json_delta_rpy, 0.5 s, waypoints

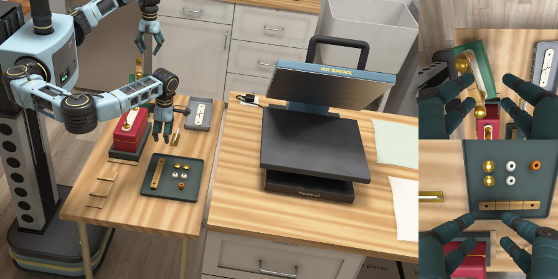R 505 -137 147, -1 0 -100, 0 -100 0, 33, tips 18 -25 131, 19 25 131, -19 24 131, -19 -24 131. L 361 267 261, 0 0 -100, 100 -1 0, 35, tips 18 26 131, 19 -25 131, -19 -25 131, -19 25 131. Base. Camera 736 -1334 1090, -4 79 -61, 99 12 9

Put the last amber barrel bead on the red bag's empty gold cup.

{"right": {"position": {"x": 72.5, "y": -104.8, "z": -87.7}, "rotation": {"roll": -0.4, "pitch": -0.6, "yaw": 0.5}, "thumb": {"thumb_x": 0.0, "thumb_y": -0.1, "thumb_z": 0.0}, "index": {"index_x": 0.0, "index_y": -0.4, "index_z": -0.1}, "middle": {"middle_x": 0.0, "middle_y": 0.4, "middle_z": 0.1}, "ring": {"ring_x": 0.0, "ring_y": -0.1, "ring_z": -0.1}}, "left": {"position": {"x": 0.0, "y": -0.1, "z": 0.0}, "thumb": {"thumb_x": 0.0, "thumb_y": -0.6, "thumb_z": 0.0}, "index": {"index_x": 0.0, "index_y": 0.0, "index_z": -0.1}, "middle": {"middle_x": 0.0, "middle_y": 0.0, "middle_z": -0.1}, "ring": {"ring_x": 0.0, "ring_y": -0.3, "ring_z": -0.1}}, "base": {"forward": -0.1, "left": 0.0, "turn_left": 0.0}}
